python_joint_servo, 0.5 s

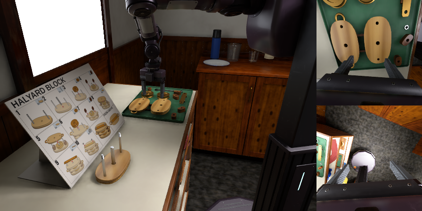R joints 137 34 -123 108 -76 35 157, 457 -165 1242, 0 0 -100, 0 -100 0, 110. L joints 72 94 -101 110 -62 -8 70, 312 456 957, 0 0 -100, -56 -83 0, 82. Torso joints 877. Base. Camera -689 613 1371, 89 -16 -42, -18 -98 0
right.servo_j([2.396, 0.600, -2.141, 1.881, -1.323, 0.608, 2.733])
right.gripper.move(0.110)
left.servo_j([1.252, 1.647, -1.754, 1.928, -1.085, -0.146, 1.213])
left.gripper.move(0.082)
torso.move(0.877)
base.move(0.000, 0.000, 0.000)

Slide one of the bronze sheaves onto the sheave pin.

right.servo_j([2.396, 0.602, -2.141, 1.884, -1.322, 0.607, 2.736])
left.servo_j([1.304, 1.244, -1.735, 1.666, -1.159, -0.127, 1.315])
torso.move(0.878)
